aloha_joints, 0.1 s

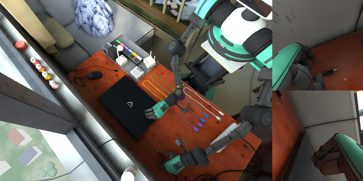R joints 57 -3 -62 67 -25 -62 40, 666 79 55, 58 -35 -74, 80 42 42, 0, tips 13 45 121, 23 50 126, 3 50 125, -13 51 122, -28 53 109. L joints 68 37 -50 51 65 -47 24, 729 312 34, 9 -36 -93, -97 -24 0, 13, tips 17 -27 106, 17 -67 108, 7 -43 74, -9 -40 66, -21 -40 59. Torso joints 210. Base. Camera 816 218 878, -19 -36 -91, -85 53 -3
[1.187, 0.640, -0.869, 0.887, 1.134, -0.821, 0.420, 0.14, 0.017, -0.027, 0.106, 0.017, -0.067, 0.108, 0.007, -0.043, 0.074, -0.009, -0.040, 0.066, -0.021, -0.040, 0.059, 0.990, -0.059, -1.088, 1.173, -0.444, -1.090, 0.693, 0.00, 0.013, 0.045, 0.121, 0.023, 0.050, 0.126, 0.003, 0.050, 0.125, -0.013, 0.051, 0.122, -0.028, 0.053, 0.109, 0.210, 0.000, 0.000, 0.000]

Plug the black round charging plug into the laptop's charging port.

[1.186, 0.636, -0.871, 0.888, 1.128, -0.818, 0.427, 0.13, 0.017, -0.027, 0.106, 0.017, -0.066, 0.108, 0.007, -0.043, 0.074, -0.009, -0.040, 0.065, -0.021, -0.040, 0.059, 0.990, -0.059, -1.087, 1.174, -0.444, -1.091, 0.692, 0.00, 0.013, 0.043, 0.122, 0.023, 0.050, 0.126, 0.003, 0.050, 0.125, -0.013, 0.051, 0.122, -0.028, 0.054, 0.109, 0.210, 0.000, 0.000, 0.000]
